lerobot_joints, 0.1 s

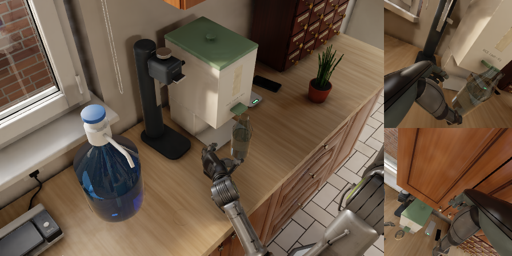R joints 147 17 6 15 -113 17, 591 -43 1752, 0 0 -100, 100 0 0, 114, tips 18 -13 147, 25 124 148, 5 125 149, -15 125 145, -33 123 122. L joints 6 19 118 52 -60 45, 588 180 975, 15 -87 -47, -99 -17 0, 101, tips 18 4 148, 25 -116 149, 5 -116 149, -15 -117 145, -33 -117 126. Torso joints 795. Camera 57 865 2015, 50 -48 -72, -69 -72 -1
{"right_j1.pos": 146.6, "right_j2.pos": 17.2, "right_j3.pos": 5.7, "right_j4.pos": 14.8, "right_j5.pos": -113.2, "right_j6.pos": 16.5, "right_grip.pos": 100, "right_thumb_x.pos": 17.7, "right_thumb_y.pos": -12.7, "right_thumb_z.pos": 147.0, "right_index_x.pos": 25.1, "right_index_y.pos": 124.1, "right_index_z.pos": 148.4, "right_middle_x.pos": 4.7, "right_middle_y.pos": 124.6, "right_middle_z.pos": 149.1, "right_ring_x.pos": -14.9, "right_ring_y.pos": 125.1, "right_ring_z.pos": 144.7, "right_little_x.pos": -33.4, "right_little_y.pos": 123.0, "right_little_z.pos": 122.4, "left_j1.pos": 6.0, "left_j2.pos": 19.2, "left_j3.pos": 118.0, "left_j4.pos": 52.1, "left_j5.pos": -59.8, "left_j6.pos": 45.3, "left_grip.pos": 89, "left_thumb_x.pos": 18.1, "left_thumb_y.pos": 3.6, "left_thumb_z.pos": 148.4, "left_index_x.pos": 25.0, "left_index_y.pos": -115.5, "left_index_z.pos": 149.4, "left_middle_x.pos": 4.8, "left_middle_y.pos": -115.9, "left_middle_z.pos": 149.0, "left_ring_x.pos": -14.9, "left_ring_y.pos": -116.7, "left_ring_z.pos": 144.6, "left_little_x.pos": -33.2, "left_little_y.pos": -116.7, "left_little_z.pos": 125.7, "t1.pos": 795.4}

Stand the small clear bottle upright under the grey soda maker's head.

{"right_j1.pos": 146.6, "right_j2.pos": 17.2, "right_j3.pos": 5.6, "right_j4.pos": 14.8, "right_j5.pos": -113.2, "right_j6.pos": 16.5, "right_grip.pos": 100, "right_thumb_x.pos": 17.7, "right_thumb_y.pos": -12.6, "right_thumb_z.pos": 147.0, "right_index_x.pos": 25.1, "right_index_y.pos": 124.1, "right_index_z.pos": 148.4, "right_middle_x.pos": 4.7, "right_middle_y.pos": 124.6, "right_middle_z.pos": 149.1, "right_ring_x.pos": -14.9, "right_ring_y.pos": 125.1, "right_ring_z.pos": 144.7, "right_little_x.pos": -33.4, "right_little_y.pos": 122.9, "right_little_z.pos": 122.4, "left_j1.pos": 6.3, "left_j2.pos": 17.5, "left_j3.pos": 117.8, "left_j4.pos": 50.8, "left_j5.pos": -60.5, "left_j6.pos": 44.8, "left_grip.pos": 84, "left_thumb_x.pos": 18.1, "left_thumb_y.pos": 1.2, "left_thumb_z.pos": 148.4, "left_index_x.pos": 25.0, "left_index_y.pos": -112.0, "left_index_z.pos": 149.4, "left_middle_x.pos": 4.8, "left_middle_y.pos": -111.4, "left_middle_z.pos": 149.0, "left_ring_x.pos": -14.9, "left_ring_y.pos": -112.2, "left_ring_z.pos": 144.6, "left_little_x.pos": -33.2, "left_little_y.pos": -114.7, "left_little_z.pos": 126.6, "t1.pos": 795.4}
